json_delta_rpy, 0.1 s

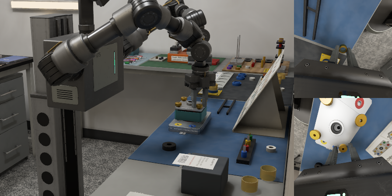R 525 18 100, -1 0 -100, 72 69 0, 35. L 426 392 106, 0 0 -100, -98 -20 0, 25. Base. Camera 908 -1486 566, -36 89 -28, 93 37 0

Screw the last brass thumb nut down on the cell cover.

{"right": {"position": {"x": -0.4, "y": -0.2, "z": 0.4}, "rotation": {"roll": 0.1, "pitch": 0.0, "yaw": 6.8}, "grip": 0.20}, "left": {"grip": 0.19}}
